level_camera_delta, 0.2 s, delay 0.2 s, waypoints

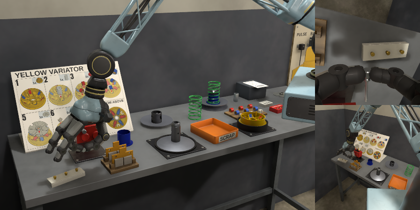R -232 489 966, -23 96 -14, -75 -27 -61, 4, tips 0 -15 157, 30 95 176, 0 13 160, -30 95 176. Camera 568, 0 33 94, 100 0 0

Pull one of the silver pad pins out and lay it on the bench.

R415538467504471494496t500521485i500500500m500465472r500500500
